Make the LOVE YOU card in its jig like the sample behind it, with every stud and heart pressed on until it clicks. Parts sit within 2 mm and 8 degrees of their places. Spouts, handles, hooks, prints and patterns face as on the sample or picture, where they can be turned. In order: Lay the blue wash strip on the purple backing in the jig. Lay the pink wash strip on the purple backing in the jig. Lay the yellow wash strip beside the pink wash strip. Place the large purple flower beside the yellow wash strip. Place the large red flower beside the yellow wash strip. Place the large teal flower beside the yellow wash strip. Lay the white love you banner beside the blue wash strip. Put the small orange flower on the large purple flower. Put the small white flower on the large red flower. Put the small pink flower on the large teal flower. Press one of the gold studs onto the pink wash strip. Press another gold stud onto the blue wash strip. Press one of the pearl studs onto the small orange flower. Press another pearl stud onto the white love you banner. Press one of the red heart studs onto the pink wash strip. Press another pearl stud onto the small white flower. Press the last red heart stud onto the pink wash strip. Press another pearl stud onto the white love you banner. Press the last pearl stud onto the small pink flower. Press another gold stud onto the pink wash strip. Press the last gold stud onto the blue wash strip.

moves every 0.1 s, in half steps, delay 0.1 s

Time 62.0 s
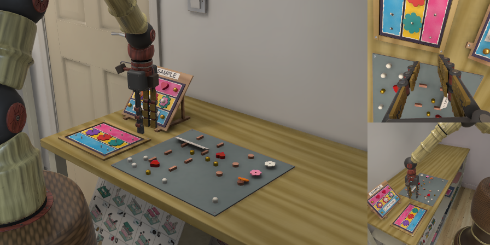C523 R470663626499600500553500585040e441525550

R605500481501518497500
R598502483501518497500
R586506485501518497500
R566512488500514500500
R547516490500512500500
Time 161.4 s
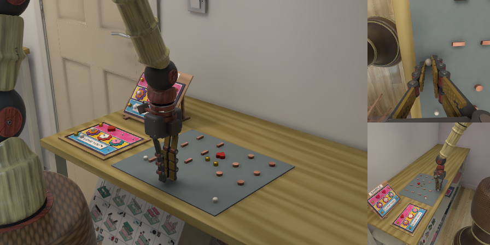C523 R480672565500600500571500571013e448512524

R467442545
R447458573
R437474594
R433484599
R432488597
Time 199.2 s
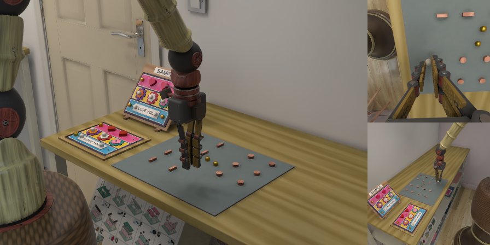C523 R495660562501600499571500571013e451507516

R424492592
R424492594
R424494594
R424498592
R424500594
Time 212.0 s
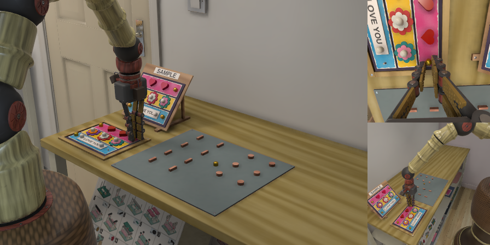C523 R455674634500600500571500571013e432533559

R499496496
R499498496
R499504496
R498512494
R498522494
R498528494
R497528492
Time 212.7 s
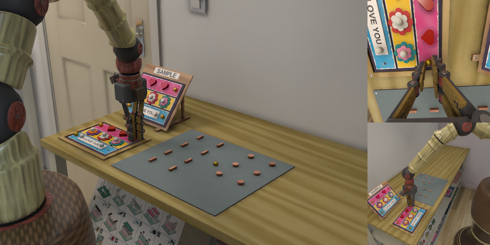C523 R455675634500600501571499571013e432534559

hold
R497524492
hold
R497522492
R498510494
R499498496498500501510
R499494496500500500508
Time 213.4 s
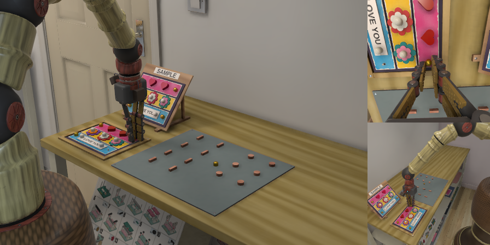C523 R455675634500600500571499571013e432534559

hold
hold
hold
hold
hold
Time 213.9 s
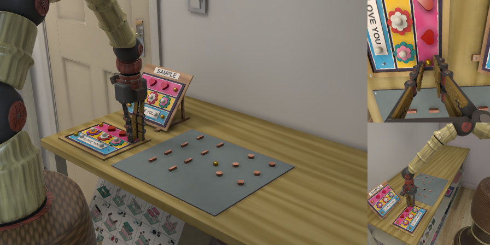C523 R455675634500600500571500571021e432533559

R499486498
R499470496500500500503
R506450494
R516438484
R545442465
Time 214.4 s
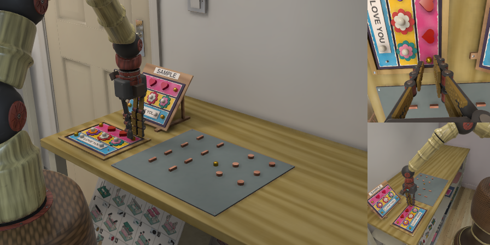C523 R455670633500600500570500571021e432530557

R570458444
R589474431
R594484428
R594490428
R592494428
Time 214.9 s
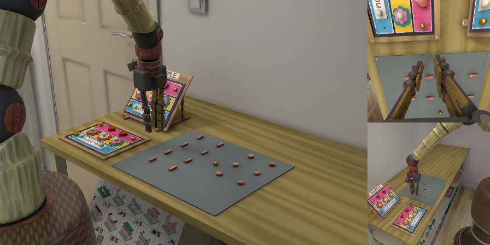C523 R473661620500600501571500571024e440522547

R594496428
R594498428
R592502430
R589504431
R582508436
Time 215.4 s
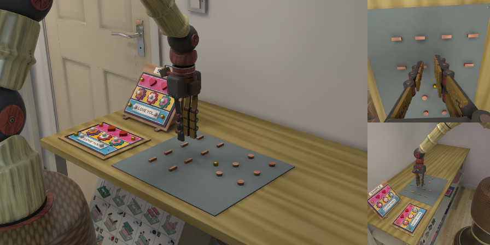C523 R497661603499600501571500571024e452520538

R573512443
R558516455
R543520464
R526520478
R514518487
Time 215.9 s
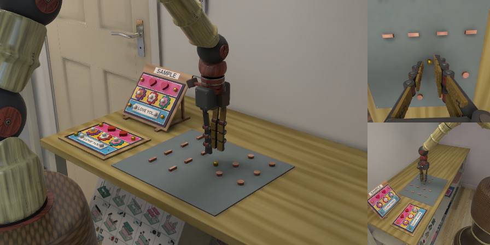C523 R514665590499600500570500571024e462523533

R504512494
R501506496
hold
hold
hold
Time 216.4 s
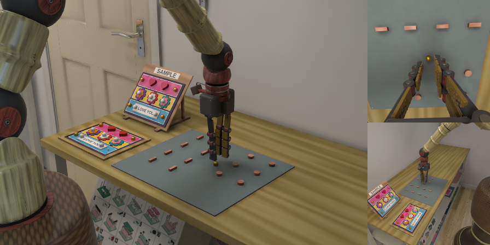C523 R516669588500600500570500571024e464525533

R497504499
R497512499
R497518497
R499520498
R499518498
R499514498
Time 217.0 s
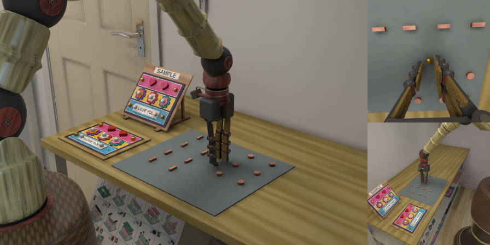C523 R516673588500600500570500571024e465528534

hold
hold
R499496496500500500476
hold
hold
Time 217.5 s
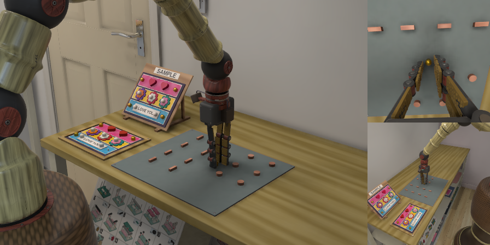C523 R516675588500600500570500571024e466529535

hold
hold
hold
hold
hold
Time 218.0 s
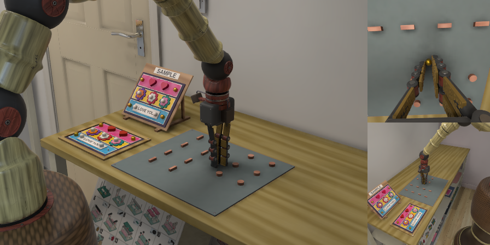C523 R516675588500600500570500571014e466529535

hold
hold
R497494499
R497486499
R497472499
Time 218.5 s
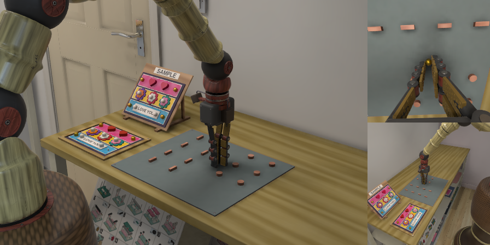C523 R516675588500600500570500571013e466529535

R493452498
R480438503
R450442515
R418456526
R398472535
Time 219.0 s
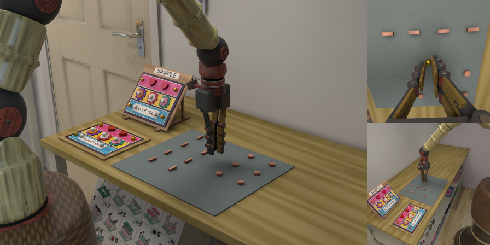C523 R512664590500600500571500571013e461521532

R390482538
R390490536
R390494536
R390494536
R390496536
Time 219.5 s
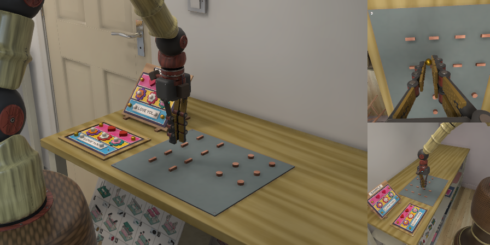C523 R485660599501600500571500571013e446516536

R390500536
R392502537
R393506535
R397508533
R407514530
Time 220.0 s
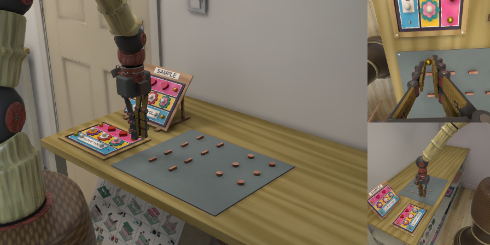C523 R454662610501600500571500571013e429515542

R418518526
R437522520
R456524513
R475522507
R486520503
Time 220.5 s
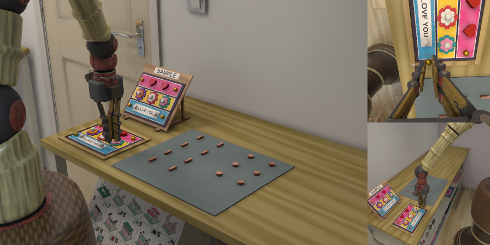C523 R438668616500600500570500571013e423519548

R494514500
R497510497
R499502498
hold
R499496498
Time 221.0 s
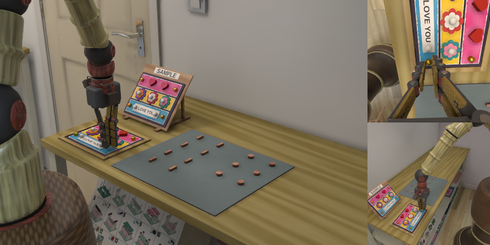C523 R436671616500600500570500571013e422521549

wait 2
R501500496
R501504496
R502506495
R501506496
R501508496
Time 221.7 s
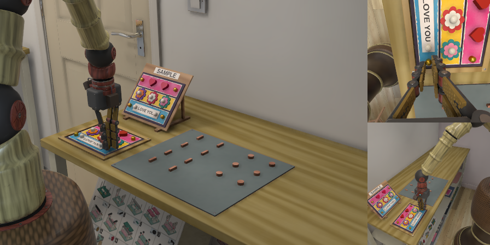C523 R437673616500600500571500571013e423522550

R499506496
R499504496
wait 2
R499508496
R499514496
R498522494
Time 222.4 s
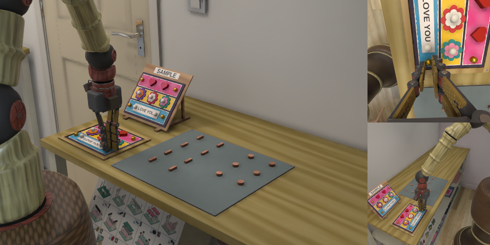C523 R437674616500600500571500571013e423523550

R497528492
R497528492
hold
hold
R498510494
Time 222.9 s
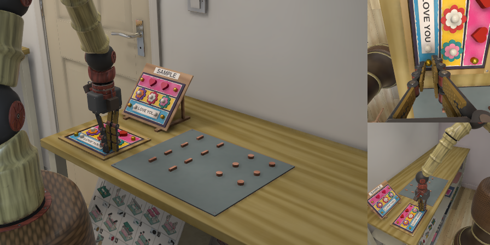C523 R437675616500600501570499571013e423524551

R499498496498500501510
R499496496500500500508
hold
hold
hold
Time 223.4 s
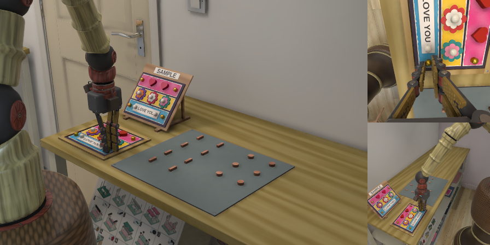C523 R437675616500600500570500571015e423523551

hold
R499496496
R499486496
R499474496500500500540
R499450498500500500540
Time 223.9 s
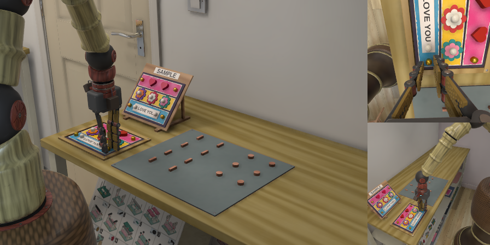C523 R437673616500600500570500571021e423522550

R504430494500500500540
R528418488500500500540
R554420477500500500540
R578434469500500500540
R589448465
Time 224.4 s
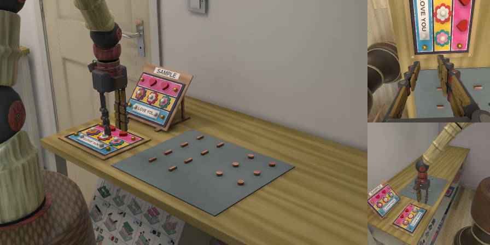C523 R444656613500600501570499571043e424513542

R598458464
R597462462
R598466460
R596466460
R588468466
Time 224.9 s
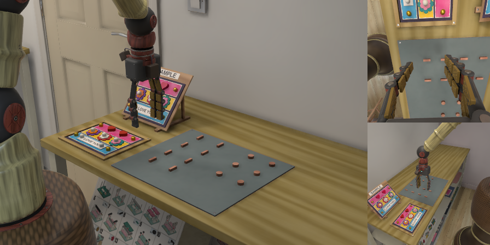C523 R469647604499600501570500571070e434508533

R571472473
R549480481
R529486486
R512492492
R502496495
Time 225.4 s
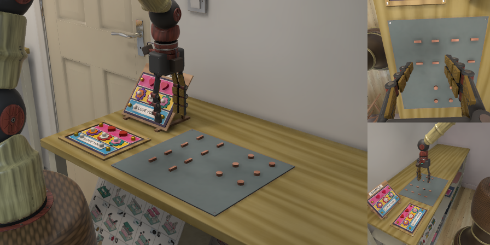C523 R484642599500600501570500571070e441506528

hold
hold
hold
hold
hold
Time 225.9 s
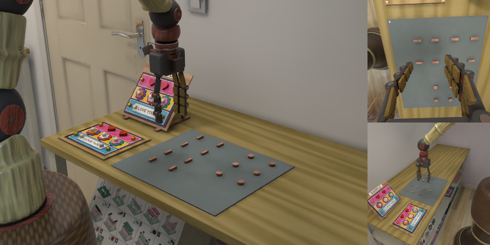C523 R484642599500600500570500571070e441506528

hold
hold
hold
hold
hold
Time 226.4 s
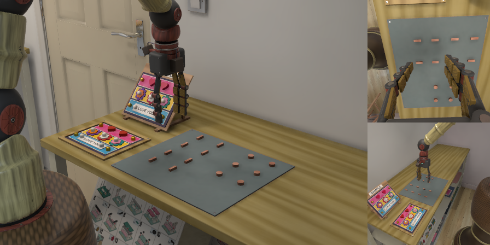C523 R484642599500600500570500571070e441506528

done
